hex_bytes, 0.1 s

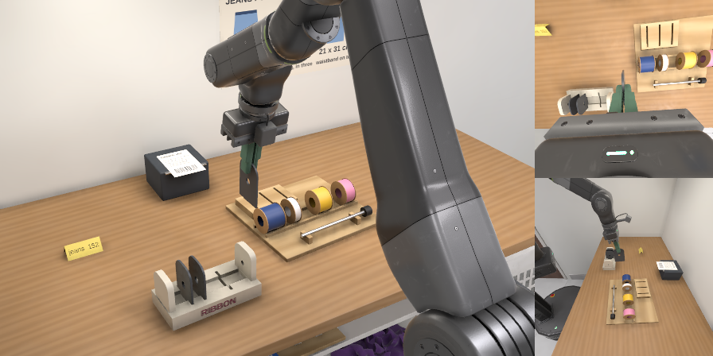R -30 533 1004, -12 97 19, 84 0 55, 3. Camera 737, 0 49 87, 100 -1 0

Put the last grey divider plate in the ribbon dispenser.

7447157D67F780F81DFFF
